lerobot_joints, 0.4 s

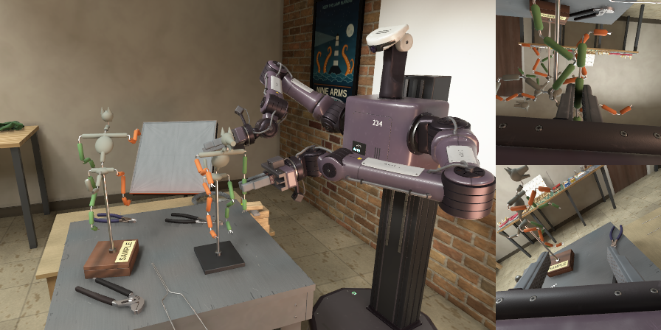R joints 137 45 -133 124 -56 -52 -167, 604 -230 1019, 95 -19 -26, -28 -88 -39, 80. L joints 77 43 -85 119 -8 -68 -88, 613 49 979, 97 -12 -21, 13 99 1, 10. Torso joints 582. Base. Camera 1003 791 1281, -45 -85 -28, -88 47 0
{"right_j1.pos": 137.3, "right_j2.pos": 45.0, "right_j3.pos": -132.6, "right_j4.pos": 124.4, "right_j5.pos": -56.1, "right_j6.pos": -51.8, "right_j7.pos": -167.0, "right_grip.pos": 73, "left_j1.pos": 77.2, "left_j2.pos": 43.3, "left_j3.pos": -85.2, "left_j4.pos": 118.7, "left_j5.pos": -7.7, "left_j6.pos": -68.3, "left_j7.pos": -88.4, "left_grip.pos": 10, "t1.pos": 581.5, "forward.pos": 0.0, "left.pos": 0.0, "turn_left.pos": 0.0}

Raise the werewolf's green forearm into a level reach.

{"right_j1.pos": 137.3, "right_j2.pos": 45.0, "right_j3.pos": -132.6, "right_j4.pos": 124.3, "right_j5.pos": -56.1, "right_j6.pos": -51.8, "right_j7.pos": -167.1, "right_grip.pos": 73, "left_j1.pos": 85.4, "left_j2.pos": 42.2, "left_j3.pos": -92.2, "left_j4.pos": 118.0, "left_j5.pos": -14.9, "left_j6.pos": -73.0, "left_j7.pos": -99.7, "left_grip.pos": 0, "t1.pos": 581.5, "forward.pos": 0.0, "left.pos": 0.0, "turn_left.pos": 0.0}
